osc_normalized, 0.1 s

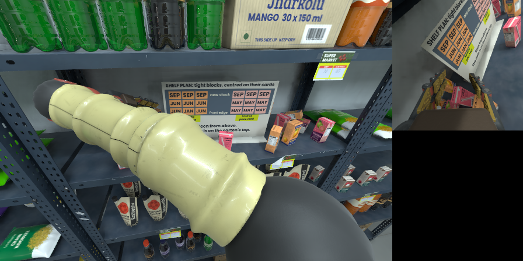R 586 232 142, 67 -56 -49, -73 -38 -56, 63. Base. Head -10 32. Camera 62 179 396, 83 -15 -53, -17 -98 0

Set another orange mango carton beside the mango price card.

[0.120, 0.044, -0.004, -0.075, 0.047, -0.017, 0.04, 0.000, 0.000, 0.000, 0.000, 0.000]
